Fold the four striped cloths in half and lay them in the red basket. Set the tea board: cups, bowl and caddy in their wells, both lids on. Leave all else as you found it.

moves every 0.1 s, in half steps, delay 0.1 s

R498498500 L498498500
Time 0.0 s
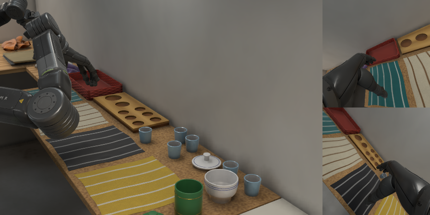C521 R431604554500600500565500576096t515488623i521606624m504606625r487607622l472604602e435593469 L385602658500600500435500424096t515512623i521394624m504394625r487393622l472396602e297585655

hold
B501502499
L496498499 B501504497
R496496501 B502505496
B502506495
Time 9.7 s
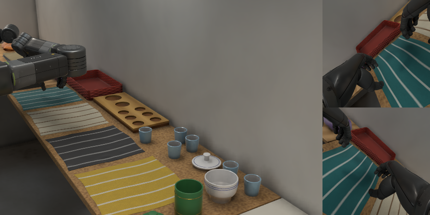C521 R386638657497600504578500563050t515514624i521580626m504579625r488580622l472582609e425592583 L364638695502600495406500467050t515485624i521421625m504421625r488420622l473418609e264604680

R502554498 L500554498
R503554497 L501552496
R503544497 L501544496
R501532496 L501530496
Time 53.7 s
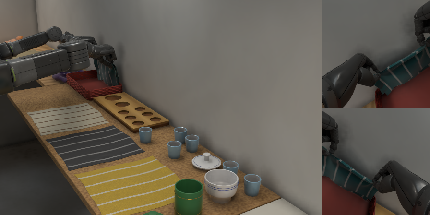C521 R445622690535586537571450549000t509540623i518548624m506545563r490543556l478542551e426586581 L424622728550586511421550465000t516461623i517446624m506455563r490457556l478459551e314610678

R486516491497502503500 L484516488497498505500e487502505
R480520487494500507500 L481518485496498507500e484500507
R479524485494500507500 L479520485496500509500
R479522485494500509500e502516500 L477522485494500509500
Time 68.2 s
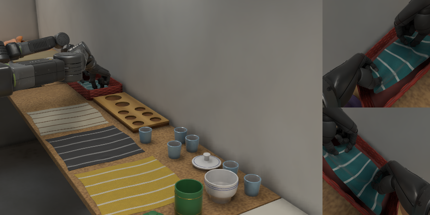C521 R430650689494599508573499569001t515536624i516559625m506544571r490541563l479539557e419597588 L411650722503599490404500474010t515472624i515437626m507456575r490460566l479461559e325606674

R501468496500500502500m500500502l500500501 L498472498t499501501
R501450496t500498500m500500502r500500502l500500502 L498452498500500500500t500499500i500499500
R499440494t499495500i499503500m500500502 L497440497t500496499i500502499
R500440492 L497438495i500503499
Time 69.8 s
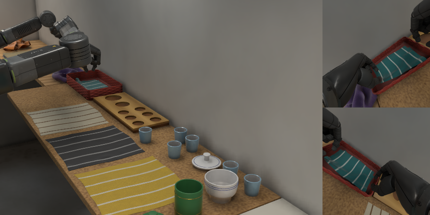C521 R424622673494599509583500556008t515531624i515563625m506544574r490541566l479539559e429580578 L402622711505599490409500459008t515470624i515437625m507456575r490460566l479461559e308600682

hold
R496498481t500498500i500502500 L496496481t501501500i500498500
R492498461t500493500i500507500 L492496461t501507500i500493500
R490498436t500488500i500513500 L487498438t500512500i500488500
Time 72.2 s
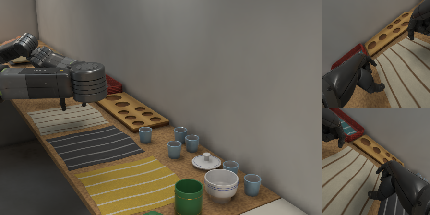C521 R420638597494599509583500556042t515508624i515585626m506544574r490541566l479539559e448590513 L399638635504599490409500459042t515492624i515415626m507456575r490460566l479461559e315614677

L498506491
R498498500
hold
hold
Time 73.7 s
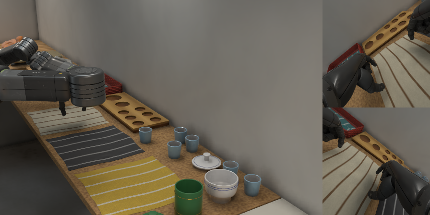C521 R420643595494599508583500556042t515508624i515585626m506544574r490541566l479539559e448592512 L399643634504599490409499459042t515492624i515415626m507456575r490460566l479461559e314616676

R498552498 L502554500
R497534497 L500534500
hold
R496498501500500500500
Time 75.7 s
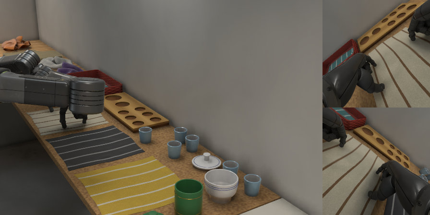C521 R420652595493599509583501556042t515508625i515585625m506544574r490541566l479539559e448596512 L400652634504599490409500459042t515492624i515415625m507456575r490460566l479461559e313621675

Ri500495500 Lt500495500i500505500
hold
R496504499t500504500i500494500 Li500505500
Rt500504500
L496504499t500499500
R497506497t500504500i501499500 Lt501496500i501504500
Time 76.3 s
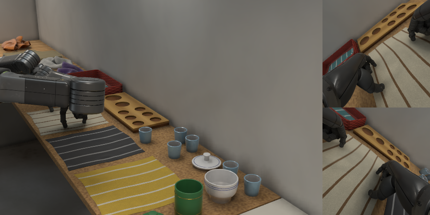C521 R420652595494599509583500556038t515511624i514584625m506544574r490541566l479539559e448597512 L400652634504599490409500459042t514492624i515416625m507456575r490460566l479461559e313621675

Rt500504500 Lt501487500i501512500m500500497r500499498l500500498
L496506499t502479498i502521498r500500497
Rt500504500 Lt501476497i502523497m500500497l501500497
R498504500t500504500i501499500 L498506500t501478496i502521495m500500497r500500497
Lt501478496i501513497m500500497r500500497l501499498
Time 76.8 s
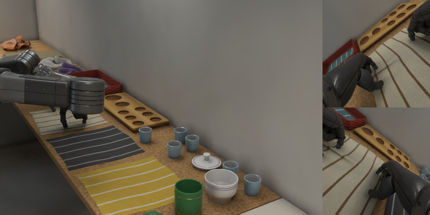C521 R420652595493599509583501556037t515513624i515586625m506544574r490541566l479539559e448597512 L399652633504599490409499459012t516474623i517439622m507456571r491460563l479461556e313621675

Rt500504500 Lt501483496i501510497m500500497r500500497l500500498
R498506500 Lt501488497i501507498m500500497r500500497l500500498
Ri500499501 L498502500t501491498i501507499m500500497l500500498
Rt500503500i500495501 L498504500t501491498m500500497r499500497l500499498
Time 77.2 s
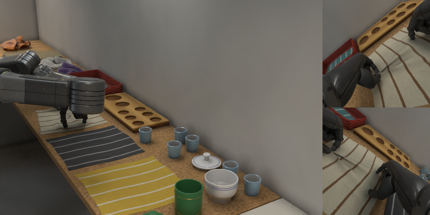C521 R420652595493599509583501556037t515513624i515585625m506544574r490541566l479539559e448596512 L400652634504599490409499459000t516462621i518446621m507456567r491460560l479460554e313621675

R498504500t500511499i501486500m500500498r500500498l500500498 Lt501490497i501509497m500500497r499499498l500499498
Rt501519497i502479498m500500497r500500497 Lt501488496i501511496m500500497r500499498
R496506499498500502500t501520496i502476496m500500497r500500497l501500497 L498506500m500499498l500499499
Rt501517496i502477495m500500497r500500497 Lt501487496r500499499l500499499
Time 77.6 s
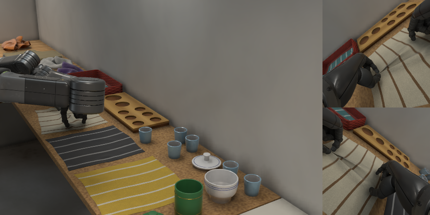C521 R420652595494599509583500556012t516530622i516570624m506544571r490541563l479539557e448597512 L400652634504599490409500459000t516462621i517447622m507456563r490459557l479459552e313621675

Rt501513497i502483496m500500497r500500497l501501498 Li502511496
R496502499t500509498i501489498m500500497r500500497l500500498 Lt501486496i502512496r499499499
R498502500t500508499i501493499m500500497r500500497l500500498 L498506502r499499499
R498504500t500509498i501492498m500500497l500500498 L498506502t501485495i502513495r500498499
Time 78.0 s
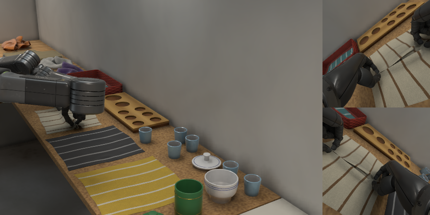C521 R420652595493599508583501556000t517539621i517557622m506544567r490541560l479540554e448597512 L400652634504599490409500459000t516462622i517447623m507455563r490458556l478458551e313621675

Rt500510497i501490497m500500497r500501497l500501498 Lt501484494i502514494
Rt500511497i501489497m500500497l500501498 L498506502
Rm500501498
Rt501512496i502488496m500501498r499501499l500501499
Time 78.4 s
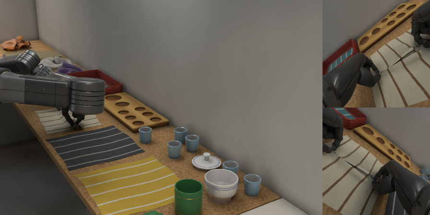C521 R420652595493599508583501556000t516540622i516556623m507544564r490541557l478541552e448597512 L400652634504599490409500459000t516462623i517447623m507455563r490457556l478458551e313621675

Rt501513495i502487495l500501499
Rt501514495r500501499
R498502498r500501499 L496502501
R498492498 L496492501
R500478498i502486495 L498478502502498500500
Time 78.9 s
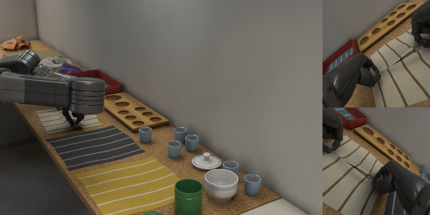C521 R420652595493599508583502556000t516541622i516556623m507545562r490543556l478542551e448597512 L400651634504599490409500459000t515462623i517447623m507455563r490457556l478458551e313621675

R500460498500500498500 L498462502t502484494
R498448498t501515494 L496450499
R497446497i503485494 L496446499i503515494
R498446500 L496446499
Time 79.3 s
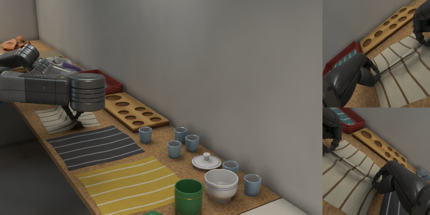C521 R420643594494599508583501556000t516541622i516555624m507545562r490543556l478542551e448593512 L400643634504600491409500458000t515461623i517447623m507455563r490457556l478458551e315617676

R500446502500500498500 L498448502t502483494
R502446502t501516494 L498448502i501516493
R500448502 L500448502
R500448502 L500448502t501483493i500517492e511466505
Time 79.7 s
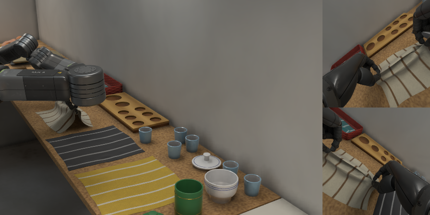C521 R421633595494599509583500556000t517541623i518555624m507545562r490543556l478542551e448588512 L400633634504600491409500459000t515457622i521450624m507455563r490457556l478458551e317612676

R500446502500500498500i502484493 L499446504
R501448504t501516493 L499448504
R503456505 L500456502500500498500t502502503i498498502m499502512r500503510l501503509
R502476502 L500476502i498498502
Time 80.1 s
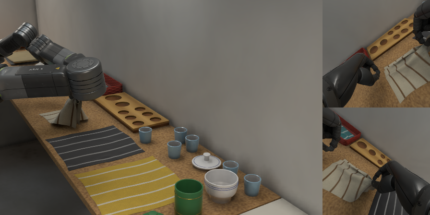C521 R421624596495599509583499556000t518541623i519555624m507545562r490543556l478542551e448584512 L400624635505600491409500458000t513458623i518448624m507456566r490458558l479459553e319605677

Lt502500502i498501501
Lt502495498i500505498m500499502l500500501
L498498500t502485494i502515494m500500497r500500498l500500498
Lt502489496i502510496r500500497l501500497
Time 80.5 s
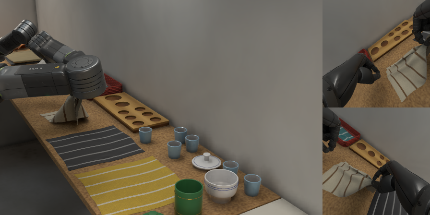C521 R422623596495599509583499556000t518541623i519555624m507545562r490543556l478542551e448583512 L400623635505600491409501459000t514458624i517448625m506457574r490460565l479461559e319605677

Lt502495499i501504499m500500497r500500497
Lt502496499m500500497r500500497l501500497
Lt502496499i501504499m500500497
Lr500499498l500499499
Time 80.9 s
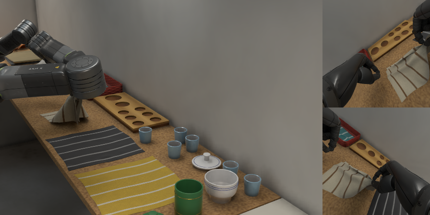C521 R421623596495599509583499556000t518541623i519555624m507545562r490543556l478542551e448583512 L400623635505600491409501458000t514458624i517448626m506457569r490460561l479461555e319605677

Lm500499499
Lt501496499l500499500
hold
hold
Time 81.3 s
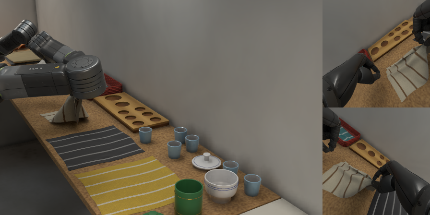C521 R421623595495599509583499556000t518541623i519555624m507545562r490543556l478542551e448583512 L400623635505600491409501459000t514459624i517448626m506456568r490459560l479460555e319605677

Lt501496498i500503499
hold
L496498499t501497499
R496500499 L493504494t501503500i500497500m500500501r500500501l500500501
R496504499 L490512490t501515501i499484502m500501504r500500504l500500502
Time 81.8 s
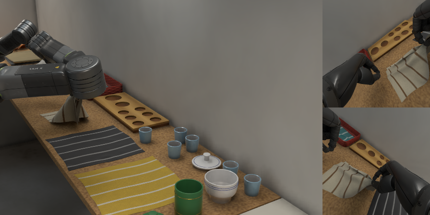C521 R421623595495599509583499556000t518541623i519555624m507545562r490543556l478542551e448584512 L400624634505600491409501459000t514461624i517446626m506456569r490459561l479460555e319605677

R496508499 L487524483t501522500i498473501m500500505r500501505
R497512497 L485532476t500521500i498479500m500501504r500501504l500500502
R495516497500500502500 L485538474i499489498m500500502l500500502
R493518496 L485538474498502500500m500500501
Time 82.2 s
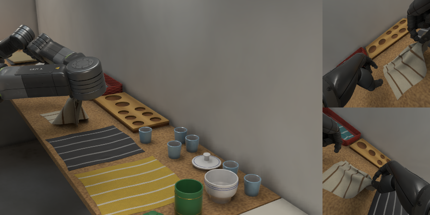C521 R421626595495599509583500556000t518541623i519555624m507545562r490543556l478542551e448585512 L398629631505600491409501458028t515482624i515423626m506457574r491460565l479460558e319609676

R493516496 L486540478
R493516494 L486540480l500501501
R493516494 L487540483t500499500i500501500
R491518494 L490542481
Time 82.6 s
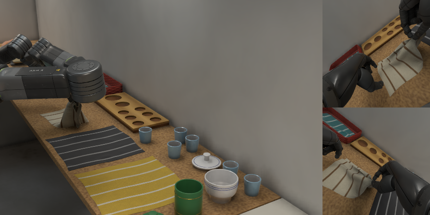C521 R420630594494599509583500556000t518541623i519555624m507545562r490543556l478542551e448587511 L395638626505599491409501459029t515484624i515422625m506456574r491460566l478461559e318614675

R493518496 L491544484
R493518496 L493542486i500501500
R494512499 L494536490
R496504499 L495528493e497510497
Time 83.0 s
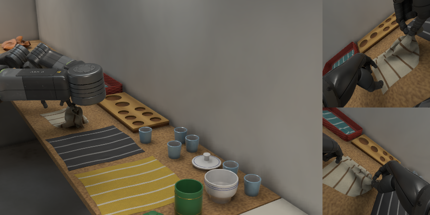C521 R419633593494599509583500556000t518541623i519555624m507545562r490543556l478542551e448589511 L394647624505599490409500459028t515483624i515423625m506456574r491460566l478461559e317620674

L497514495
L496504499500500500500
hold
hold
hold
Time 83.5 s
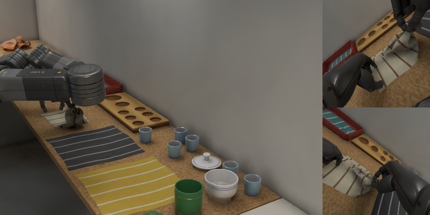C521 R419633593494599509583500556000t518541623i519555624m507545562r490543556l478542551e448589511 L394648623505599490409500459028t515483624i515423625m506456574r491460566l478461559e316620674

L500504498
L500510498
L500512498
L500512498500498502500
hold
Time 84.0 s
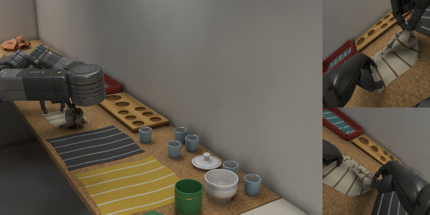C521 R419633593494599509583500556000t518541623i519555624m507545562r490543556l478542551e448589511 L395650623504599490409500459028t515483624i515423625m506456574r491460566l478461559e317621674

L498502498500500500500
hold
hold
hold
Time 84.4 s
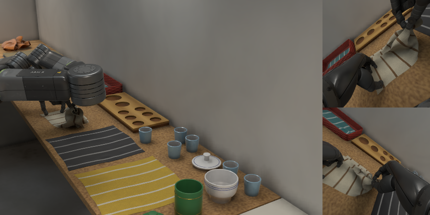C521 R419633593494599509583500556000t518541623i519555624m507545562r490543556l478542551e448589511 L395651623504599490409500459028t515483624i515423625m506456574r491460566l478461559e317622673

L498500500
L498502500
hold
L498502500
hold
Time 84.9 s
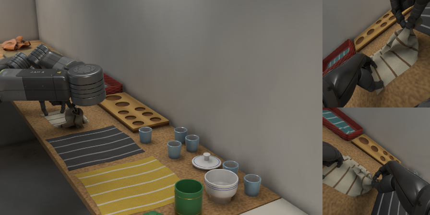C521 R419633593494599509583500556000t518541623i519555624m507545562r490543556l478542551e448589511 L395651623504599490409500459029t515483624i515423625m506456574r491460566l478461559e317622673

Lt501500500
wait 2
L492502498
L487502495
L481500492
L477502491
L476502490i500502500
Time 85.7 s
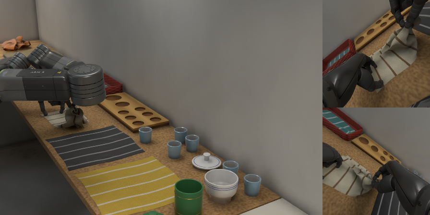C521 R419633593494599509583500556000t518541623i519555624m507545562r490543556l478542551e448589511 L393651622504599490409500459028t515482624i515422626m506456574r491460566l478461559e316622673

L477502491t500502501i500503500
L478502489
L478502489t500503501
L477502491t500505500i500503499
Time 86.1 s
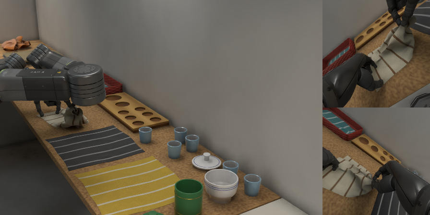C521 R419633593494599509583500556000t518541623i519555624m507545562r490543556l478542551e448589511 L390651620504599490409500459025t516479624i515423626m506456574r491460566l478461559e315623673

L477502491t500507500
L477502491i500501500
L477502491t499507501i500499501
L477502491t499507501
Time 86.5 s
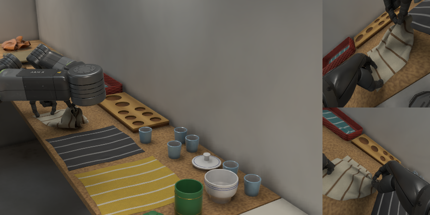C521 R419633593494599509583500556000t518541623i519555624m507545562r490543556l478542551e448589511 L386651618504599490409500459025t516481624i515425625m506456574r491460566l478461559e314624674

L476502488t499507501i500499500
L479502491i500501499
Lt499507500
hold
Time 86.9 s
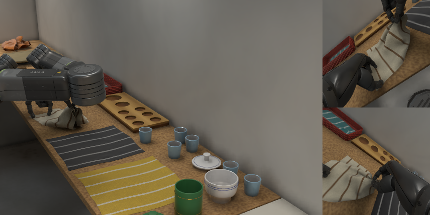C521 R419633593494599509583500556000t518541623i519555624m507545562r490543556l478542551e448589511 L383651617504599490409500459027t516482625i515424625m506456574r491460566l478461559e313624674

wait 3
Lt498506500
L495502497
L491502494500500502500
L486500489
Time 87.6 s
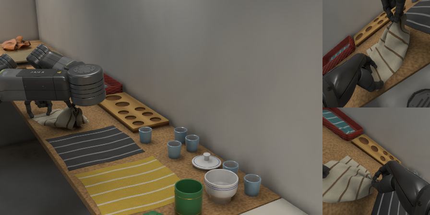C521 R419633593494599509583500556000t518541623i519555624m507545562r490543556l478542551e448589511 L383651617504599490409500459028t515483624i515424625m506456574r491460566l478461559e313624673

L483500486500500502500i500500501
L483500484t501497500i501503500
L483500486t501487499i501511499m500500498r500499498l501500499
L483500484t502479497i502519497m500500497r500500497l501500497
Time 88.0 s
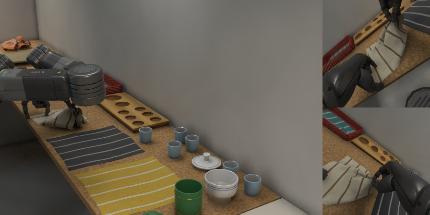C521 R419633594494599509583500556000t518541623i519555624m507545562r490543556l478542551e448589511 L380651614503599490409499458032t514485624i515421625m506456574r491460566l478461559e314625673

L483500486t500498500i500502500m500500501r500500501l500500501
L485500486t500495500i500504500m500500501r499500500l500499500
L485500486t500509502i499492502m500500502r499500502l500500502
L485500486t500508501i499491501r500500501
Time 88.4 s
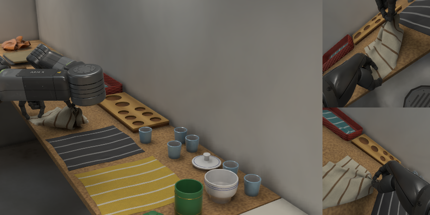C521 R419633593494599509583500556000t518541623i519555624m507545562r490543556l478542551e448589511 L377651612503599490409499458016t515475624i515430625m506457573r490460565l479461559e315626672

L483502484i500491500
L485502484
L486500482i501497500
L485500484i501501501
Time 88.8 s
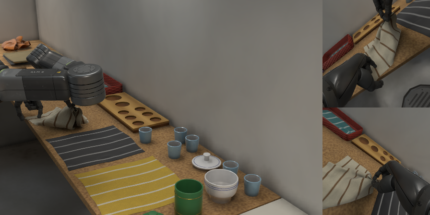C521 R419633594494599509583500556000t518541623i519555624m507545562r490543556l478542551e448589511 L375651609503599490409499458030t515483625i514418625m506457574r490460566l479461560e316627671

Li501503501
Li501505501
Li501508500
Li501509500
Li501510499
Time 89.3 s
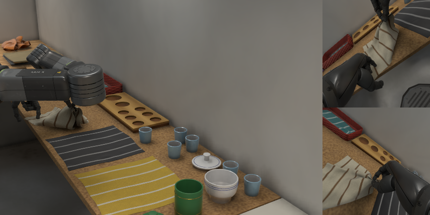C521 R419633593494599509583500556000t518541623i519555624m507545562r490543556l478542551e448589511 L373651608503599490409499458031t515484625i514418626m506457574r490460566l479461560e317628670

hold
Li501508499
Li501506499
hold
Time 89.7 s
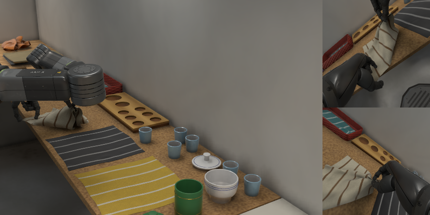C521 R419633593494599509583500556000t518541623i519555624m507545562r490543556l478542551e448589511 L373651608503599490409499458028t515484625i515424625m506457574r490460566l479461560e317628670

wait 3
Li500502500
hold
Li500501501
L498494500t500499500
L500482502t500494499i500504500m500500499r500500499l500500499
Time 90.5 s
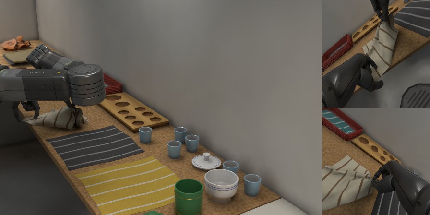C521 R419633593494599509583500556000t518541623i519555624m507545562r490543556l478542551e448589511 L373651608503599490409499459027t515483625i515425625m506457574r490460566l479461560e317628670

L503470505498502500500t500498500i499500500m500500501r499500500l501500500e509464512
L510464510m500500501l501500500e510448519
L519468517i500498500r500500501l500500501e506454518
L532478524e500472510
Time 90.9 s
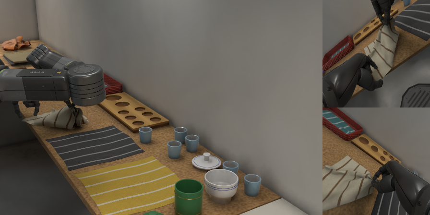C521 R419633593494599509583500556000t518541623i519555624m507545562r490543556l478542551e448589512 L375646609503599490409498459025t515481625i515426626m506457574r490460566l479461560e319620673

L541488528
L550494534
L555496537l500500499
L556496535
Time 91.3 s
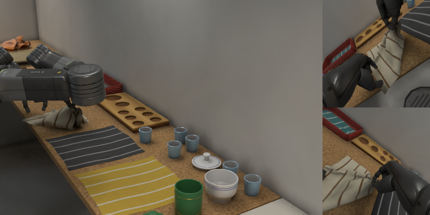C521 R419633593494599509583500556000t518541623i519555624m507545562r490543556l478542551e448589511 L385644616502599489409498459025t515481625i515425625m506457575r490460566l479461560e318618674

L550500532
L542516524
L531530519
L512536509
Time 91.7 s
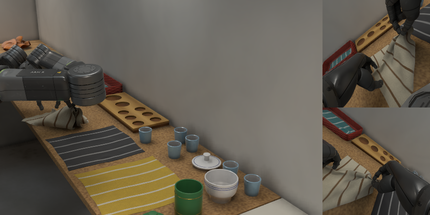C521 R419633593494599509583500556000t518541623i519555624m507545562r490543556l478542551e448589511 L394647621502599489409498460025t515481625i515425625m506457575r490460566l478461559e319619674

L502528502
L496516499
hold
hold
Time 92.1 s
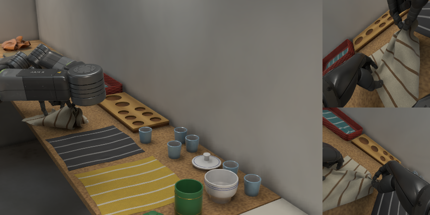C521 R419633593494599509583500556000t518541623i519555624m507545562r490543556l478542551e448589511 L395651621503599489409498459025t515481625i515425625m506457575r490460566l478461559e318621673

hold
hold
L496500499
L498502500i499500500
L498502500
L498502500
L496504499
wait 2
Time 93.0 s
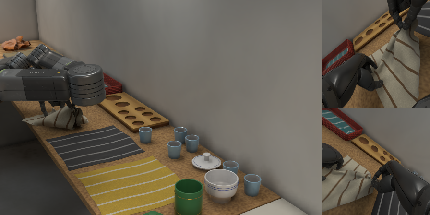C521 R419633593494599509583500556000t518541623i519555624m507545562r490543556l478542551e448589511 L395651621504599489409499460025t515481625i515425625m506457575r490460566l478461559e317621673

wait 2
Lt500495500i500504500
Lt500494500i500505500
hold
L496502499t500495500i500506500
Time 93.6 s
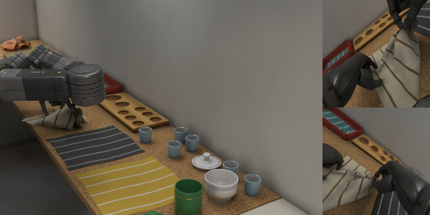C521 R419633593494599509583500556000t518541623i519555624m507545562r490543556l478542551e448589511 L395651621504599489409499459020t515476625i515426626m506457575r490460566l478461559e317621673

Lt500495500
Lt500495500i500504500
L496504499t500495500i500502500
Lt500495500
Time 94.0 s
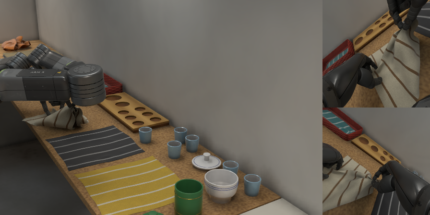C521 R419633593494599509583500556000t518541623i519555624m507545562r490543556l478542551e448589511 L395651621504599489409499459014t515471625i515427626m506457575r490460566l478461559e318621673

Lt500495499i500502499
Lt500495499
L496502501t500496500
L496502499i500501500
